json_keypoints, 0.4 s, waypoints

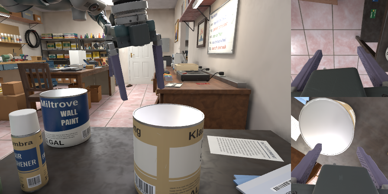R 335 -339 932, 14 18 -97, -91 -36 -20, 80. L 170 270 907, 0 0 -100, 0 -100 0, 80. Camera 332 -733 1006, 2 97 -23, 100 -2 -1
{"right": {"points": [317.4, -359.9, 1049.2, 380.3, -321.0, 942.3, 289.0, -356.6, 922.4]}, "left": {"points": [170.0, 270.6, 1026.5, 170.2, 220.5, 906.6, 170.2, 320.5, 906.5]}}

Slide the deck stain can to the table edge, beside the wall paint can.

{"right": {"points": [374.0, -447.1, 1069.5, 450.1, -419.6, 967.8, 354.1, -430.8, 942.1]}, "left": {"points": [170.2, 270.4, 1026.5, 170.2, 220.3, 906.5, 170.1, 320.3, 906.4]}}
